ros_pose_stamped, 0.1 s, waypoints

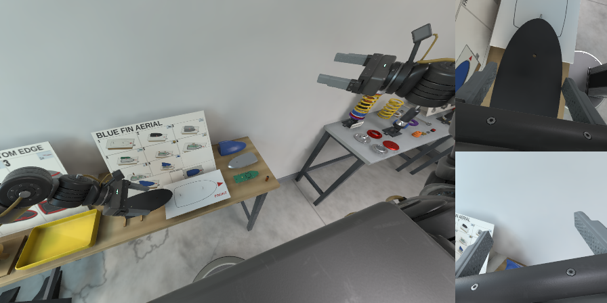R 463 -451 470, 86 50 -7, 50 -84 20, 110. L 452 187 86, 1 -63 -78, -100 -1 0, 88. Base. Camera 125 -26 633, 63 -22 -75, -32 -95 0
right_pose: {position: {x: 0.4634, y: -0.4510, z: 0.4699}, orientation: {x: -0.684, y: -0.258, z: -0.673, w: 0.111}}
right_gripper: {position: 0.1100}
left_pose: {position: {x: 0.4519, y: 0.1874, z: 0.0857}, orientation: {x: 0.672, y: -0.662, z: 0.237, w: 0.233}}
left_gripper: {position: 0.0877}
base: {forward: 0.0000, left: 0.0000, turn_left: 0.000}

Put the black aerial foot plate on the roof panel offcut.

right_pose: {position: {x: 0.4639, y: -0.4513, z: 0.4702}, orientation: {x: -0.684, y: -0.259, z: -0.673, w: 0.111}}
left_pose: {position: {x: 0.4498, y: 0.1357, z: 0.0892}, orientation: {x: 0.672, y: -0.664, z: 0.233, w: 0.229}}
left_gripper: {position: 0.0840}
base: {forward: -0.0001, left: 0.0000, turn_left: 0.001}
